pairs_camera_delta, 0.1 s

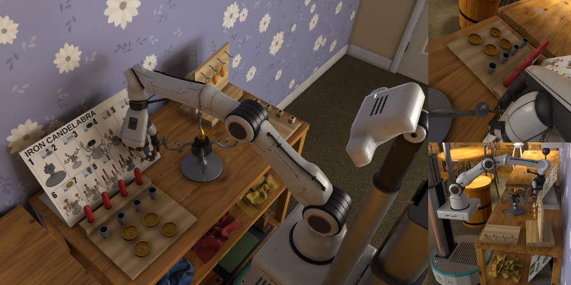R -223 38 1440, 24 52 82, -39 82 -41, 6, tips 22 47 176, 22 83 178, 9 64 89, -14 61 79, -31 59 72. Base. Camera 1154, 1 -69 -72

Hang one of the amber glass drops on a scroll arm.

position x=+5 y=+1 z=+2 rotation rx=+0.5 ry=+1.5 rz=-0.7 grip=-6 thumb thumb_x=+1 thumb_y=+9 thumb_z=-2 index index_x=+1 index_y=-10 index_z=-3 middle middle_x=+0 middle_y=+0 middle_z=+0 ring ring_x=+0 ring_y=+0 ring_z=+0 little little_x=+1 little_y=+0 little_z=+0
